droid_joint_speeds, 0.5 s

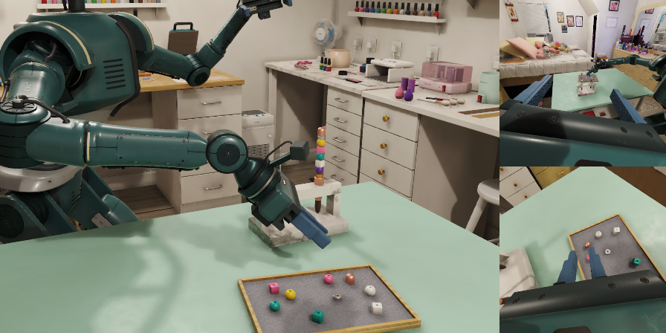R joints 60 72 -67 88 -107 38 12, 596 -438 92, 72 10 -69, 13 -99 -1, 22. L joints 48 55 1 94 -51 82 -49, 449 288 421, 27 -96 -10, -94 -24 -22, 110. Torso joints 303. Base. Camera 569 -1219 470, -11 94 -32, 99 11 0

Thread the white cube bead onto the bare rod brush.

[0.01, -0.33, 0.06, -0.81, 0.28, -0.10, -0.48, 0.80, 0.00, 0.00, 0.00, 0.00, 0.00, 0.00, 0.00, 0.00, 0.000, 0.000, 0.000, 0.000]
